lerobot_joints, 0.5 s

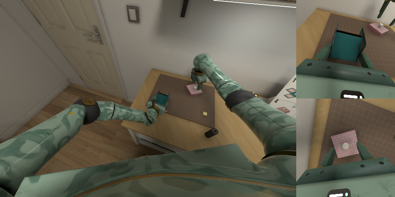R joints 52 30 -34 55 66 -112 -50, 557 -427 877, 0 -25 -97, -100 -4 2, 67. L joints 64 -6 -123 70 -3 -58 -49, 483 -150 837, 74 -51 -43, -57 -82 0, 82. Torso joints 390. Base. Camera 119 -10 1415, 56 -8 -83, -14 -99 0
{"right_j1.pos": 51.7, "right_j2.pos": 30.3, "right_j3.pos": -33.8, "right_j4.pos": 55.1, "right_j5.pos": 66.3, "right_j6.pos": -112.4, "right_j7.pos": -49.9, "right_grip.pos": 61, "left_j1.pos": 64.4, "left_j2.pos": -5.5, "left_j3.pos": -122.9, "left_j4.pos": 69.7, "left_j5.pos": -2.9, "left_j6.pos": -57.9, "left_j7.pos": -48.8, "left_grip.pos": 74, "t1.pos": 389.8, "forward.pos": 0.0, "left.pos": 0.0, "turn_left.pos": 0.0}

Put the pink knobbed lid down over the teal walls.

{"right_j1.pos": 51.7, "right_j2.pos": 28.6, "right_j3.pos": -35.5, "right_j4.pos": 49.1, "right_j5.pos": 62.3, "right_j6.pos": -104.5, "right_j7.pos": -54.4, "right_grip.pos": 61, "left_j1.pos": 64.4, "left_j2.pos": -5.5, "left_j3.pos": -122.9, "left_j4.pos": 69.7, "left_j5.pos": -2.9, "left_j6.pos": -57.9, "left_j7.pos": -48.8, "left_grip.pos": 71, "t1.pos": 389.8, "forward.pos": 0.0, "left.pos": 0.0, "turn_left.pos": 0.0}
